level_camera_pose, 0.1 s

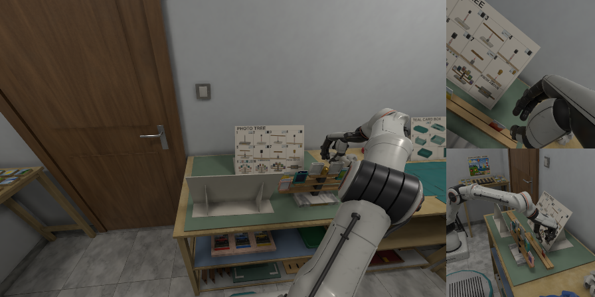R 558 465 634, 0 100 0, -8 0 100, 19, tips 21 46 176, 33 86 178, 9 87 178, -14 57 94, -30 55 84. Base. Camera 636, 0 53 85, 100 0 0
R639616409500600500492500600019t500500500i500500500m500500500r500500500l500500500 B500500500

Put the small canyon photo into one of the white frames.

R639624411500600500493500600019i500499500m500500499r500500499
